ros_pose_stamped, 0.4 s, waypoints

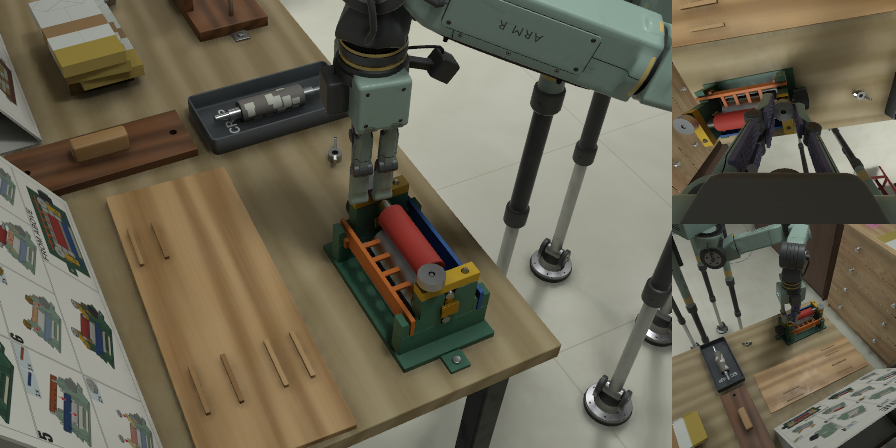R 690 -72 904, 0 0 -100, -55 -83 0, 25. Camera 1224 328 1514, -54 -44 -72, -65 76 2
pose: {position: {x: 0.6901, y: -0.0724, z: 0.9040}, orientation: {x: 0.957, y: -0.289, z: -0.002, w: 0.001}}
gripper: {position: 0.0251}

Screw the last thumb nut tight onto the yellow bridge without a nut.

pose: {position: {x: 0.6913, y: -0.0719, z: 0.9026}, orientation: {x: 0.987, y: -0.159, z: 0.001, w: -0.002}}
gripper: {position: 0.0353}
